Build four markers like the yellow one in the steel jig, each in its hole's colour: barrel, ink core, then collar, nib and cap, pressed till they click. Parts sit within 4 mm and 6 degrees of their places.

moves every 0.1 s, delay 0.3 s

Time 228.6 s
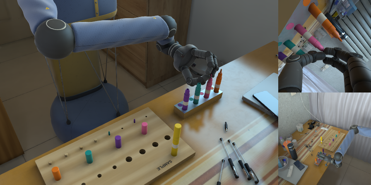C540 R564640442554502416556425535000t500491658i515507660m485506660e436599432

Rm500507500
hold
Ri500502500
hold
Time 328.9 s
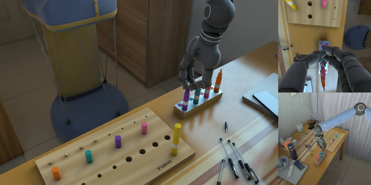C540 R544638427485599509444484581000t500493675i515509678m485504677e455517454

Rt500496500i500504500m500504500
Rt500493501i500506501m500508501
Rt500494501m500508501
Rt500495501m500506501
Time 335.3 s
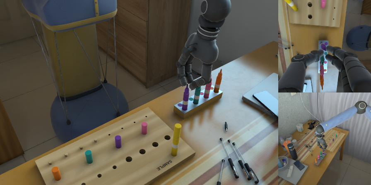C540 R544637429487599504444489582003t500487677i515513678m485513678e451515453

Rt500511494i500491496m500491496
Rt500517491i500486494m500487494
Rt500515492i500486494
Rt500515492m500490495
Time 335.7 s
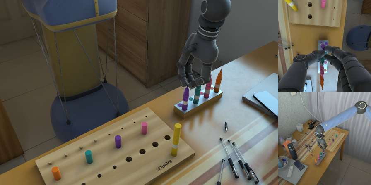C540 R544637429487599504444489582000t500491676i515509678m485507677e451515453

Rt500511495i500493497m500491496
Rt500513494i500494497m500489495
R500501501
R500504501
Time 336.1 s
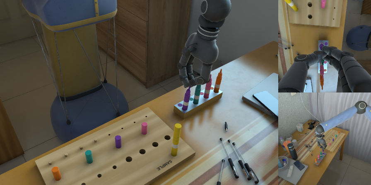C540 R544637429487599504444489582000t500497674i515499674m485505676e451515453

R500506501t500510495i500496499m500490496
R500505501
R500503501t500509496i500497499
Rt500507496i500498499m500492497
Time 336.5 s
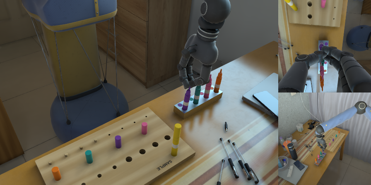C540 R544639429487599504444489582000t500497674i515500674m485506677e451515453

Rt500510495i500496498m500490496
Rt500505498i500499500m500493498
Rt500501499i500503501m500497499
R500497501t500501500
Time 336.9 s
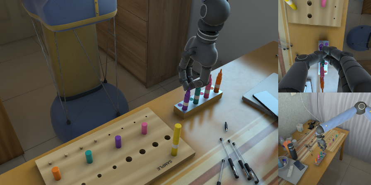C540 R544640429487599504444489582000t500497675i515500675m485506677e452516452

R500494502
R501492502t500499500i500504502m500498499
R500492502t500493501i500509503m500503500
R500494501t500488502i500514503m500508501
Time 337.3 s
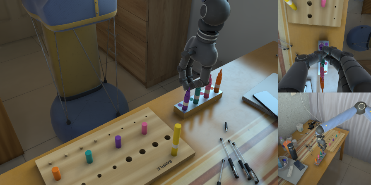C540 R544640429487599504444489582000t500496675i515500675m485506678e452516452

Rt500486502i500516503m500509501
hold
hold
R500498502
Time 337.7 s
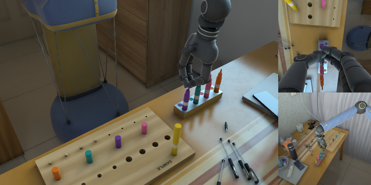C540 R544637429487599504444489582000t500494674i515501674m485511678e451515453

hold
hold
hold
hold
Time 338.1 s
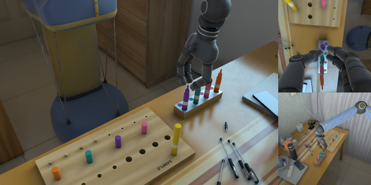C540 R544637429487599504444489582012t500482677i515516678m485516678e451515453

hold
hold
R500499499501500501500
R500499498502500501500
R501500498502500500500
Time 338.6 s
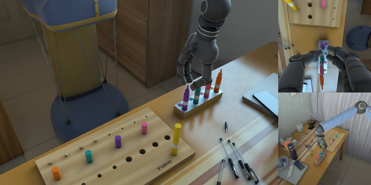C540 R544637429487599504444489582012t500482677i515516678m485516678e451515453

R500500498
hold
hold
hold
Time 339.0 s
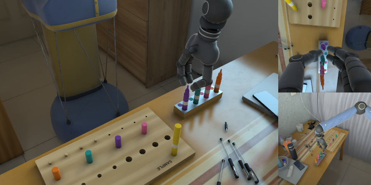C540 R544637428486599506444487582012t500482677i515516678m485516678e452516453

R500498502
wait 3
Rt500505500i500495500m500494500
hold
Rt500505500i500495500m500494500
Rt500505500i500495500m500494499
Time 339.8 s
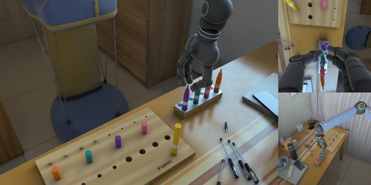C540 R544637428487599507444487582012t500482677i515516678m485516678e452516453

Rt500505500i500495500
Rt500502499i500498499
Rt500507496i500494497m500494497
Rt500513493i500489495m500489495
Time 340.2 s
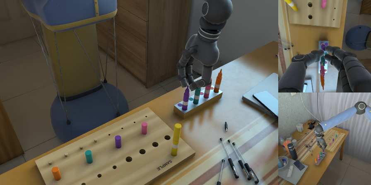C540 R544637428487599507444487582000t500488677i515511678m485509678e452516453

Rt500517492i500487494m500487494
R500501501t500515493
R500504501
R500506501t500512494i500490495m500491496
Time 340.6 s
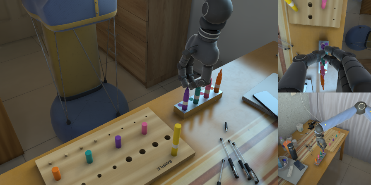C540 R544637428487599507444487582000t500492675i515507677m485504676e452516453

R500507502t500513494i500489496m500490496
R500507502t500514493i500488495m500489495
hold
hold
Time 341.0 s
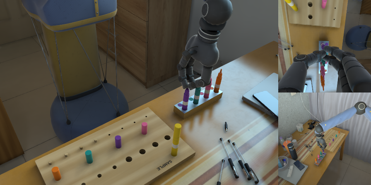C540 R544638428487599507444487582000t500494674i515507676m485503676e452516453

R500502501
R500499501t500513494i500489495m500489495
R499498502t500507496i500493497m500495497
R499496502t500496500i500503500m500505500
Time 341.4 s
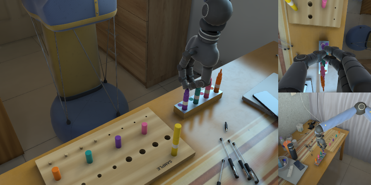C540 R544639428486599506444487582000t500494674i515507676m485504676e453517453

R500496502t500489502i500509501m500512501
R500497502t500488502i500510501m500512502
Rt500492502
Ri500503501
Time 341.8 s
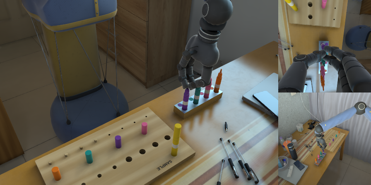C540 R544638428486599507444487582000t500493674i515507677m485505676e452516453

hold
hold
R500495501t500494500i500506500m500506500
R500490501
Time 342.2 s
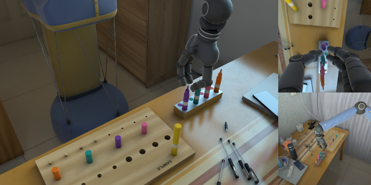C540 R544637428487599507444487582012t500482677i515517678m485516678e452516453

R499482501m500505500
R496476499
R485478490e491487501
R472485482
R462492474
